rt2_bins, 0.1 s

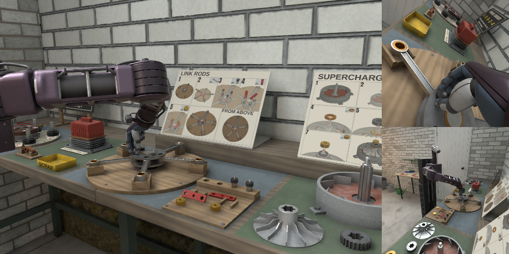R 484 -45 75, -3 2 -100, 14 99 1, 15, tips 12 24 105, 20 51 106, 5 53 105, -8 36 47, -18 35 43. Base. Camera -120 -917 384, 69 69 -22, 70 -71 -1

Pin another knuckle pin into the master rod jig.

0 128 128 128 128 128 128 196 128 126 128 128 130 128 128 130 128 128 128 129 128 128 128 128 128 128
